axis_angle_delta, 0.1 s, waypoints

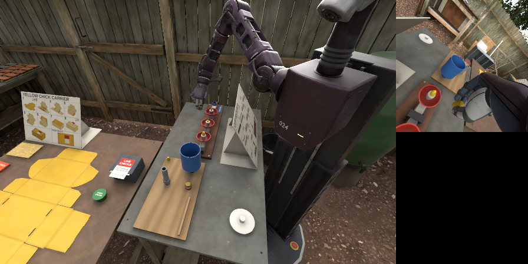R 174 -466 241, 5 -2 -100, 82 57 3, 10, tips 13 27 104, 20 47 105, 6 51 105, -8 36 47, -18 35 43. Base. Camera 603 221 758, -39 -65 -65, -85 53 -3

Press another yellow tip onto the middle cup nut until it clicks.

position: -3.7 -1.3 -1.1; rotation: 0.02 0.28 0.96 6.6; gripper: 0.0; thumb: 0.1 1.0 -0.3; index: -0.1 -0.5 -0.2; middle: 0.0 -0.4 -0.2; ring: 0.0 0.0 0.1; little: 0.0 0.0 0.0
base: 0.0 0.0 0.0
